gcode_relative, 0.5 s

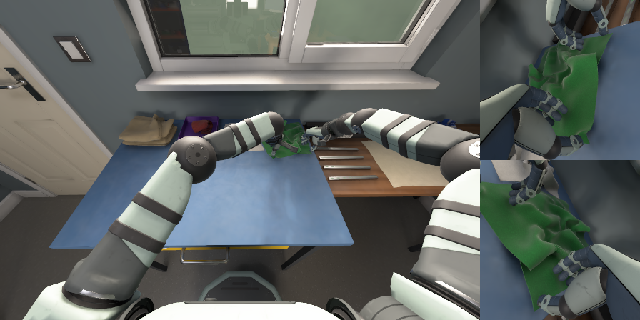R 636 -296 842, -1 0 -100, 91 41 -1, 34, tips 13 16 105, 17 63 105, 3 62 106, -11 63 102. L 608 -150 844, 0 0 -100, -91 42 0, 34, tips 13 -16 104, 18 -63 105, 3 -62 105, -10 -63 102. Base. Head 0 49. Camera 133 -2 1328, 66 0 -75, 0 -100 0

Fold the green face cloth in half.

T1 G91 G1 X1.6 Y1.9 Z5.5 A0.1 B0.1 C0.5 S34.1
T2 G91 G1 X0.7 Y-0.7 Z5.0
